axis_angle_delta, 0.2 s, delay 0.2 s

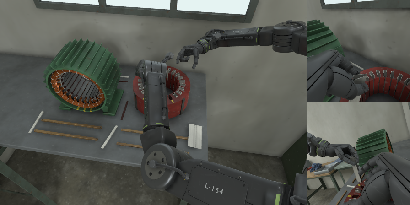R 572 -224 227, -35 86 -37, 86 45 23, 39, tips 13 4 105, 13 75 106, 5 37 62, -8 33 55, -18 33 50. L 651 -94 226, 6 -60 -80, -100 1 -8, 0, tips 14 -32 104, 14 -49 104, 6 -36 57, -8 -35 50, -18 -34 45. Base. Camera 248 386 742, 42 -52 -75, -78 -63 0

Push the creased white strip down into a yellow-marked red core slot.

right position: 0.0 0.0 0.0; gripper: 4.0; index: 0.0 0.0 0.0; middle: 0.0 0.1 0.0; ring: 0.0 0.0 0.0; little: 0.0 0.0 0.0
left position: 0.6 -0.3 -2.2; rotation: 0.54 0.81 0.23 4.3; thumb: 0.0 -0.3 -0.1; index: 0.0 0.2 0.0; middle: 0.0 0.0 0.0; ring: 0.0 0.0 -0.1; little: 0.0 0.0 0.0
base: 0.0 0.0 0.0
